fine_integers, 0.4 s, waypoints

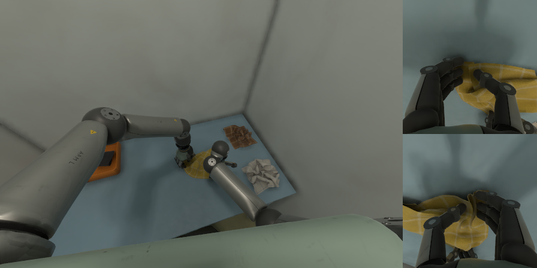R 457 -126 817, -1 3 -100, -97 25 1, 18, tips 0 -16 142, 23 19 145, 0 20 145, -23 20 146. L 540 31 817, 0 1 -100, 42 -91 -1, 19, tips 0 16 142, 23 -19 146, 0 -20 145, -23 -20 145. Base. Head -7 52. Camera 130 -9 1591, 61 -7 -79, -12 -99 0
45688,-12570,81667,-19221,24702,426,1833,0,-1567,14190,2303,1931,14478,0,2037,14519,-2303,1979,14567,54004,3071,81661,-30600,-6720,36,1852,0,1572,14202,2303,-1944,14554,0,-2050,14526,-2303,-2029,14530,0,0,0,-1195,9018

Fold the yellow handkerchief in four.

45702,-12531,81379,-19203,24699,431,1675,0,-1589,14343,2303,1718,14582,0,1796,14589,-2303,1753,14646,54006,3030,81406,-30604,-6713,38,1609,0,1537,14353,2303,-1740,14566,0,-1802,14585,-2303,-1777,14589,-9,15,1,-1166,9013
